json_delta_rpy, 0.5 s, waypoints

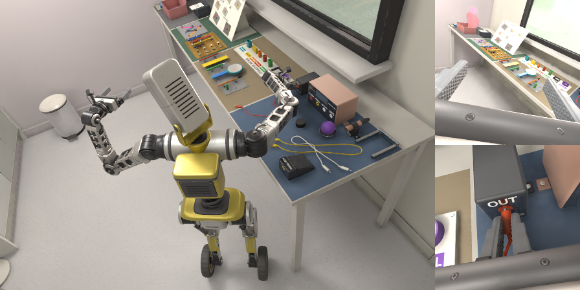R 658 -404 59, 37 -66 -66, -87 -49 0, 12. L 300 414 388, 97 -23 -7, -23 -97 2, 110. Base. Camera -751 -317 1153, 66 21 -73, 11 -98 -18

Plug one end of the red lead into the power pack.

{"right": {"position": {"x": 7.9, "y": -16.2, "z": -0.5}, "rotation": {"roll": -0.5, "pitch": -0.3, "yaw": -0.2}, "grip": 0.00}, "left": {"position": {"x": 1.2, "y": -1.3, "z": 0.2}, "rotation": {"roll": 0.1, "pitch": 0.1, "yaw": 0.0}}, "base": {"forward": -0.3, "left": 0.0, "turn_left": 0.0}}
